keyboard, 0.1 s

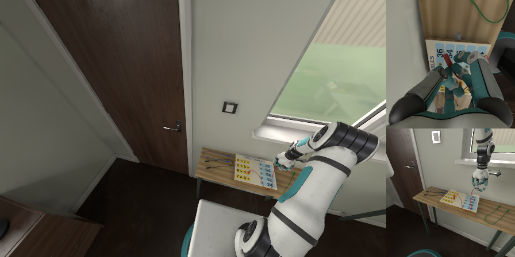R 610 860 421, 6 100 7, -91 9 -40, 15, tips 0 28 100, 23 -8 147, 8 4 144, -8 4 144, -24 -8 147. Base. Camera 1017, 0 74 67, 100 0 0

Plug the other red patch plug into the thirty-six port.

> a5 w3 e3 j3 x15
